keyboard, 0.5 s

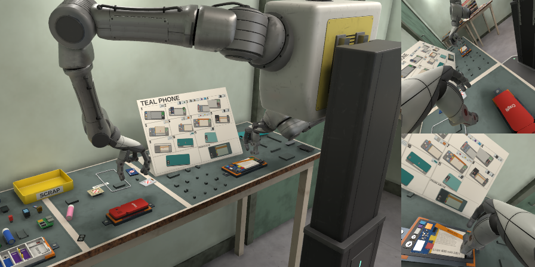R 212 639 1420, -10 99 3, -39 -6 92, 8, tips 17 33 122, 18 68 124, 7 47 80, -11 44 72. L -211 600 1136, 0 100 0, -77 0 -63, 63, tips 12 -11 134, 25 -91 135, 6 -90 135, -11 -43 72. Base. Camera 697, 1 37 93, 100 -2 0

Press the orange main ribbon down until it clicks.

R> a20 f34 s8 j1 x1
